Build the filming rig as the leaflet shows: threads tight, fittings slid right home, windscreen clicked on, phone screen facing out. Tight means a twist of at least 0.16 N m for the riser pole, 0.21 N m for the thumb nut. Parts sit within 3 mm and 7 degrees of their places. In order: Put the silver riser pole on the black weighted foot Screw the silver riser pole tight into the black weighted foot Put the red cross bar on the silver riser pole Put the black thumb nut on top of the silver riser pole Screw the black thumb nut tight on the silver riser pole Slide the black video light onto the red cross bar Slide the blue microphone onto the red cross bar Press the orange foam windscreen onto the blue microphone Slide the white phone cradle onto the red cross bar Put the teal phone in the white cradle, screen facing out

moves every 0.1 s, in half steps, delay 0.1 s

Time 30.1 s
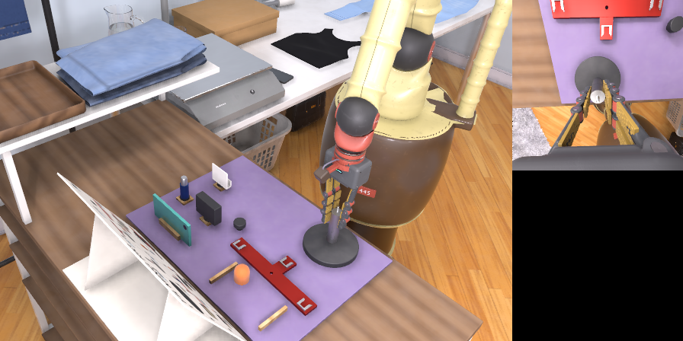C539 R554703466500600500444500583025e582549520

R500498504500616500500
R500498504500622502500
R500498504500622502500
R500498504500622500500
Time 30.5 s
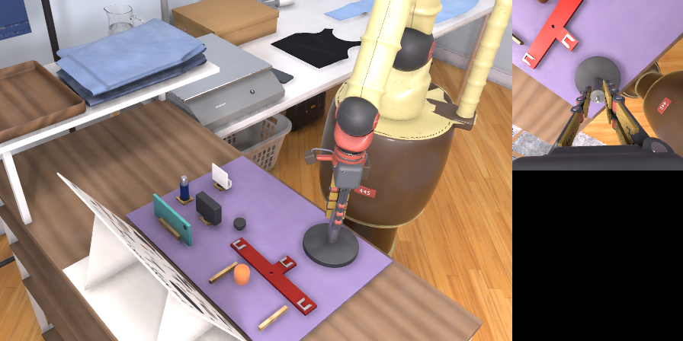C539 R554703466500600500516500599025e582549520

R500498504500622500500
R500498504500622500500
R500498504500622500500
R500498504500622500500
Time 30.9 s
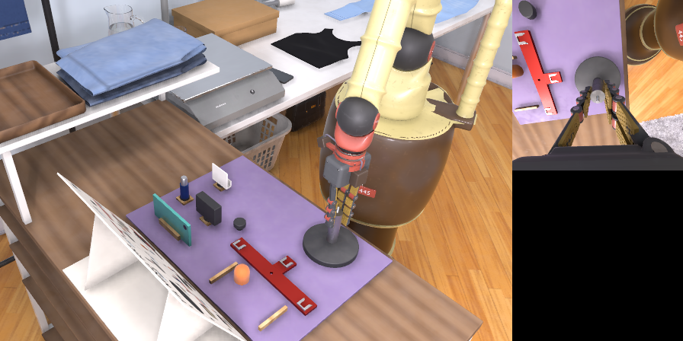C539 R554703466500600500587500549025e582549520

R500498504500622500500
R500498504500622500500
R500498504500622500500
R500498504502622500500
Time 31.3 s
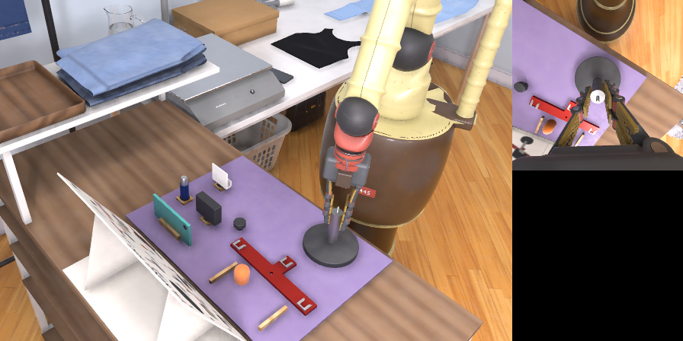C539 R554703466500600500588500453025e582549520

R500498502502622500500
R500498502500622500500
R500498502500622500500
R500498502502622500500
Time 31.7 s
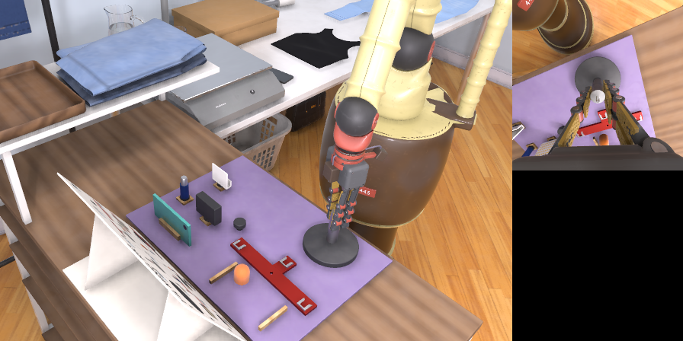C539 R554703466500600500529500404025e582549520

R500498502502624500500
R500498502502624500500
R500498502502622500500
R500498502502622500500
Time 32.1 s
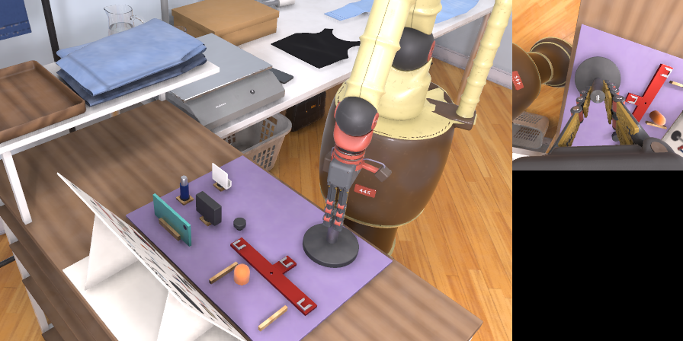C539 R554703466500600500443500418025e582549520

R500498502502622500500
R500498502502622500500
R500498502500610500500
R500498502500588500500
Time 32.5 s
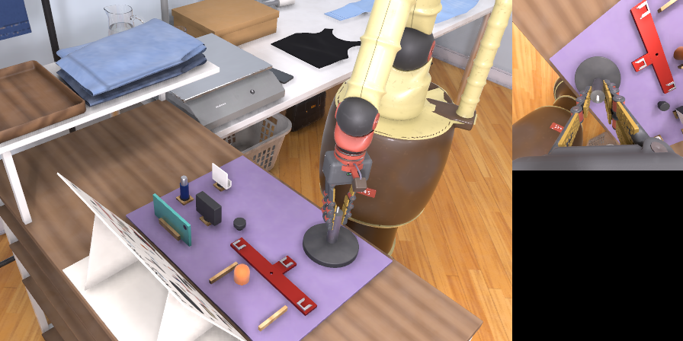C539 R554704466500600500400500491025e582549520

R500498502500556500500
R500498502500526500500
hold
hold
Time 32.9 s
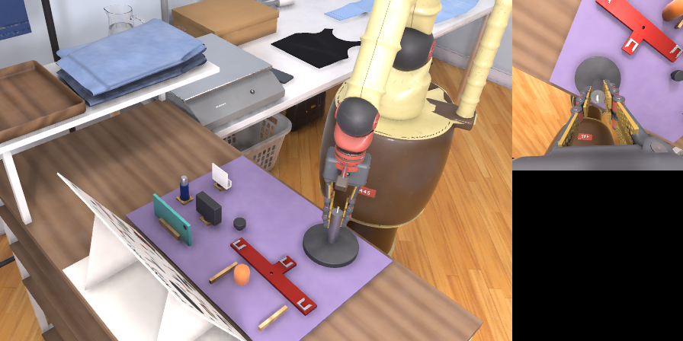C539 R554704466500600500403500526025e582549520

R500498502500500500515
R500498502500500500509
hold
hold
hold
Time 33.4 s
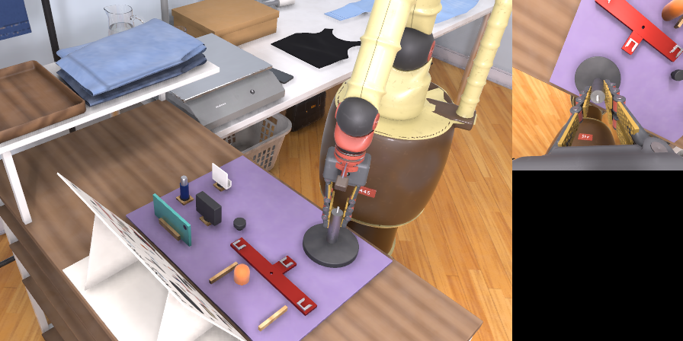C539 R554704466500600500403500526029e582549520

hold
R500496504500496500500
R500496504500474500500
R498496502500446500500
